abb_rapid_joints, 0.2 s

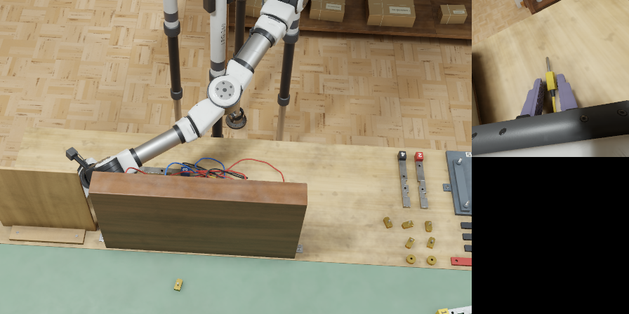R joints 64 72 78 35 69 56 65, 214 -766 16, -60 -39 -70, -55 84 0, 23. Torso joints 679. Base. Camera 1234 -1006 1596, -42 36 -83, 61 79 3
MoveAbsJ [63.5,72.1,78.5,34.6,68.5,55.9,64.9], vmax, fine, tool0;
g_MoveTo 22.6;
Set_torso [679.0];
Set_base [0.0,0.0,0.0];

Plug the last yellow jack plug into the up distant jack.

g_MoveTo 0.0;
Set_base [0.0,0.1,0.0];
